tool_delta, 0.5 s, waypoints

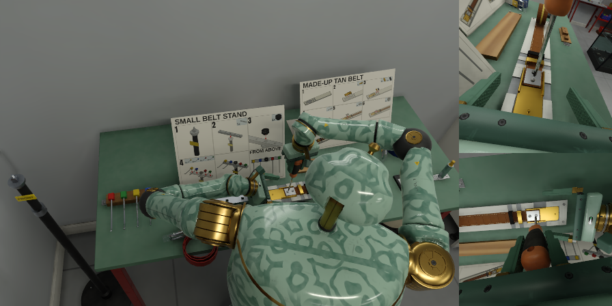R 257 1001 728, 1 100 0, -94 0 -33, 33. L 223 1145 722, 89 42 16, 18 0 -98, 110. Base. Camera 1188, 2 79 62, 100 -3 0

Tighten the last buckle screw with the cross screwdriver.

R501500506500500500467 L500500500
